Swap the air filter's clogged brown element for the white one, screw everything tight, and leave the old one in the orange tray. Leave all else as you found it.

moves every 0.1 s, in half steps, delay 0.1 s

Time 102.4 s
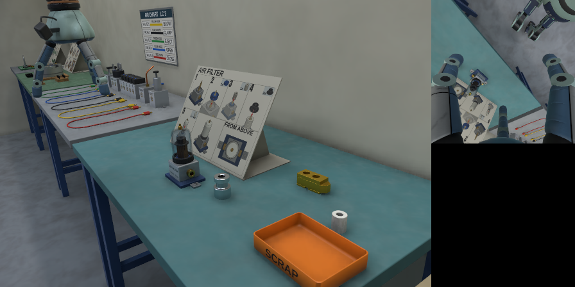C520 R429530432499600500419500559142t500418647i571541647m429541647e352452394

hold
B503498496
B510492486
B520484473
B529477461
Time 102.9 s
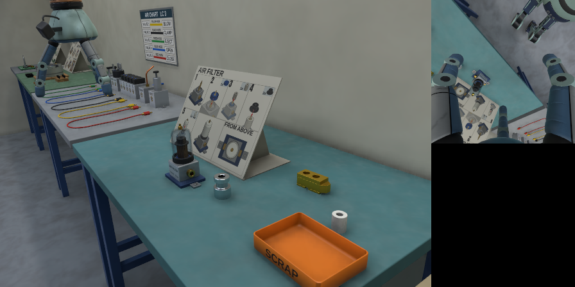C520 R431530431500600500420500560142t500418647i571541647m429541647e354452395

B536471452
B540467445
B542466442
B541466443
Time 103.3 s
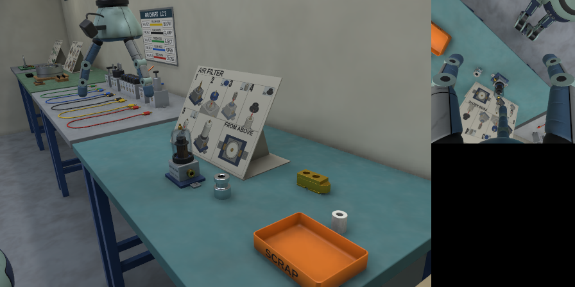C520 R459530423499600500431500572142t500418647i571541647m429541647e373452399

B537469448
B532473455
B525480465
B517487477
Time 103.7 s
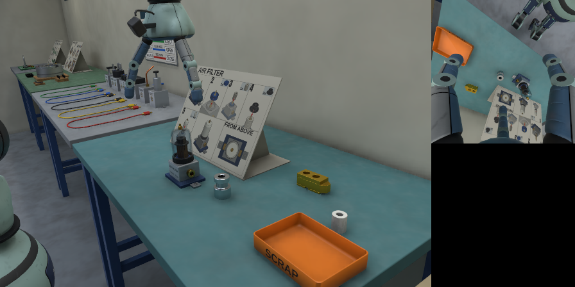C520 R483530411499600500443499582142t500418647i571541647m429541647e396452400

B507494489
hold
hold
hold
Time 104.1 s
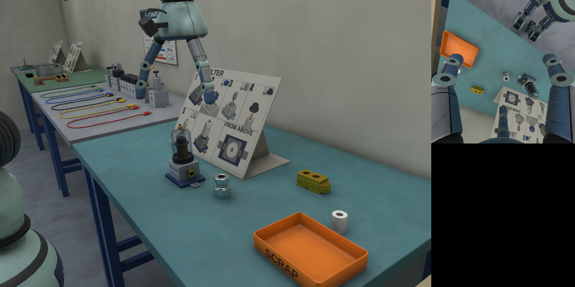C520 R487530408499600500445500584142t500418647i571541647m429541647e402452400

hold
hold
hold
R496506523500542500500t500504500i496498500m504498500
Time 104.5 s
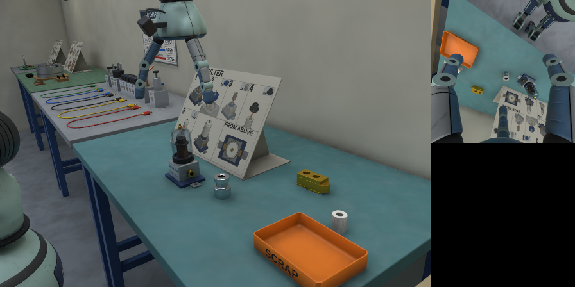C520 R487530408499600500445500584142t500418647i571541647m429541647e401452400

R492512548500584500500t500512500i490494500m510494500
R490516559500602500500i490494500m510494500
R488516560500610500500t500510500i491495500m509495500
R489516562502612499500t500507500i491495500m509495500
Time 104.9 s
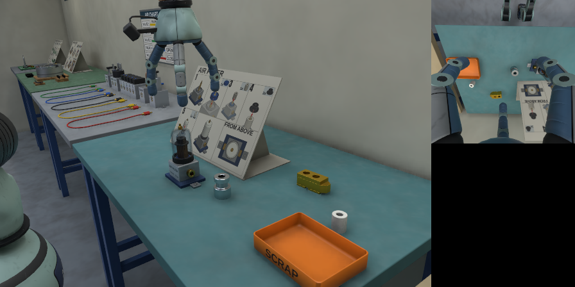C520 R485533418499600499504501600125t500429647i561535647m439535647e402452399

R489516562502612499500t500506500i491495500m509495500
R488516560503612501500t500505500i491495500m509495500
R489516562503612501500t500506500i491495500m509495500
R489516562502612499500t500507500i491495500m509495500
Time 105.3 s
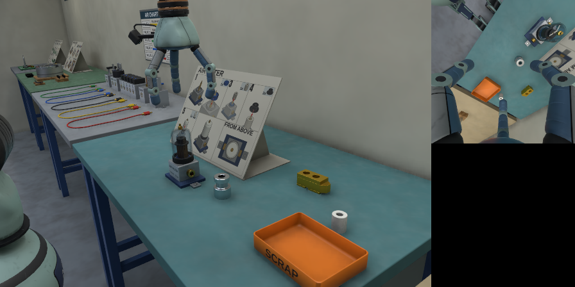C520 R482536432499600499578501562105t500437647i551530647m449530647e404452399

R489516562502610499500t500508500i491494500m509494500
R490514559502610499500t500508500i492495500m508495500
R490516559503610501500t500508500i496498500m504498500
R489516562503612501500t500508500i497498500m503498500
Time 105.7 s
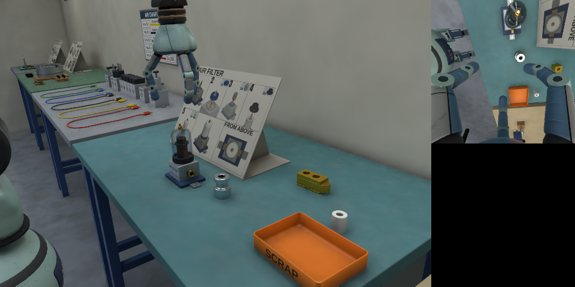C520 R480540445500600499598500483083t500446647i541524647m459524647e408453401

R489516562500612500500t500508500
R489516562500612500500t500505499i488493498m512493498
R489516562502610499500t500503500i499500500m501500500
R489516562502612499500t500501500i501501500m499501500
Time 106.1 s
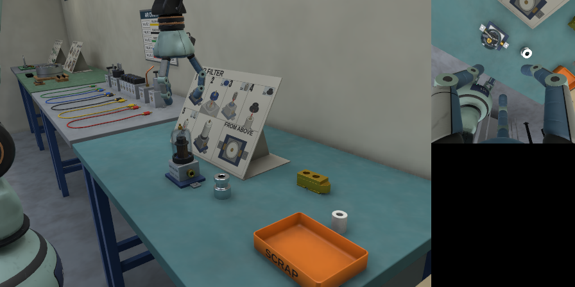C520 R477543459499600499553499415069t500454647i535520646m465520646e413454405

R490520559502612499500
R490530553503612501500
R491536544503604501500
R496538525500564500500
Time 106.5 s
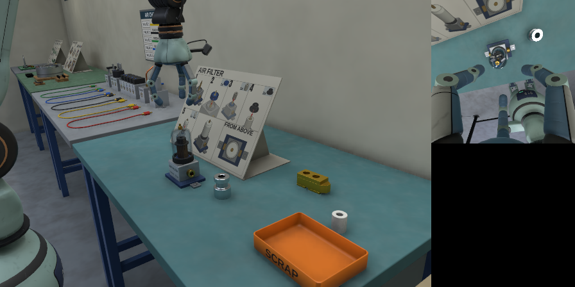C520 R475549471499600500471499404074t500455647i539522647m461522647e418457411

R498534507500522500500
R500520500
hold
hold
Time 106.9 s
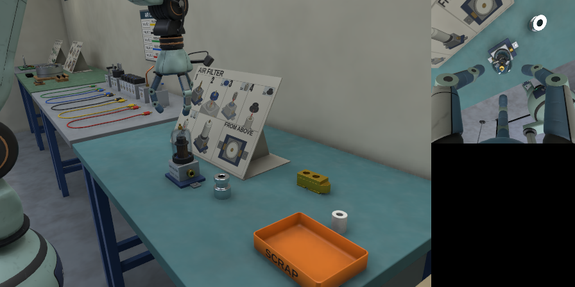C520 R474555473499600500453499412074t500455647i539522647m461523647e420458414

hold
R503526503500502500500
R508554505
R508572504
R503574503
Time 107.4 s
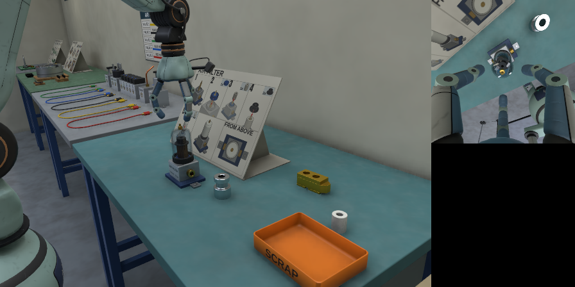C520 R475560474499600500452499412074t500455647i539522647m461523647e422459416

R501560502
R500544500
R499522498
R500506500
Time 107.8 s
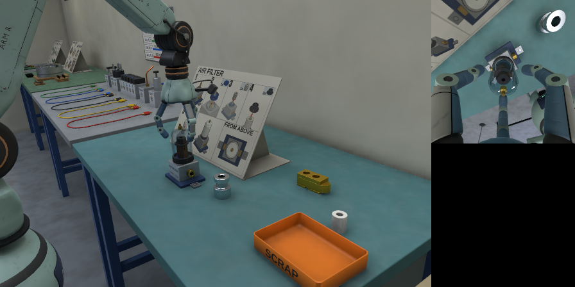C520 R475574474499600500452499412074t500455647i539522647m461523647e427462421

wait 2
Rt500505500i496497500m504497500
hold
Rt500505500i496497500m504497500
Rt500506500i495498500m505498500
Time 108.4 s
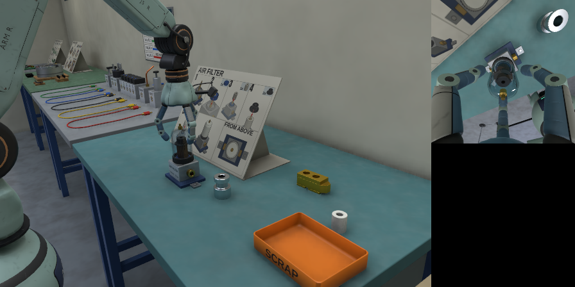C520 R475575474499600500452499412068t500458647i537521647m463521647e427463421

Rt500505500i495498500m505498500
Rt500506500i495498500m505498500
Rt500506500i495497500m501500500
Rt500506500i495497500
